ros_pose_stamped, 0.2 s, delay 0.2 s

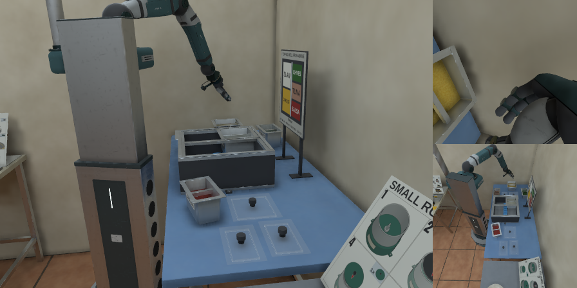R 667 -307 1010, 11 -60 -79, 96 28 -7, 29, tips 15 25 124, 23 69 126, 6 69 125. Base. Camera -1159 -643 1326, 93 21 -30, 21 -98 -4
pose: {position: {x: 0.6666, y: -0.3068, z: 1.0096}, orientation: {x: 0.558, y: 0.764, z: -0.222, w: 0.238}}
gripper: {position: 0.0294}
thumb: {thumb_x: 0.0152, thumb_y: 0.0247, thumb_z: 0.1245}
index: {index_x: 0.0234, index_y: 0.0694, index_z: 0.1255}
middle: {middle_x: 0.0061, middle_y: 0.0689, middle_z: 0.1253}
base: {forward: 0.0000, left: 0.0000, turn_left: 0.000}

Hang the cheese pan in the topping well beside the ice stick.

pose: {position: {x: 0.6741, y: -0.2883, z: 0.9229}, orientation: {x: 0.563, y: 0.766, z: -0.206, w: 0.233}}
gripper: {position: 0.0300}
thumb: {thumb_x: 0.0153, thumb_y: 0.0245, thumb_z: 0.1245}
index: {index_x: 0.0234, index_y: 0.0699, index_z: 0.1257}
middle: {middle_x: 0.0060, middle_y: 0.0686, middle_z: 0.1246}
base: {forward: 0.0001, left: 0.0000, turn_left: 0.000}
